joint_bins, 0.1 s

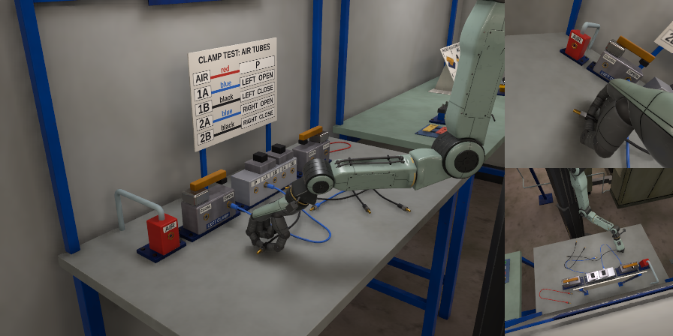R joints -7 -1 90 -20 -56 48, 579 30 7, 8 13 -99, 86 -52 0, 0, tips 22 41 127, 25 68 130, 8 52 82, -13 48 73. Torso joints 829. Base. Camera 509 1103 689, 9 -92 -38, -100 -8 -2

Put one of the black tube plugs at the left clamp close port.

125 131 130 123 118 137 1 128 128 128 128 128 128 128 128 127 128 128 128 128 128 128 128
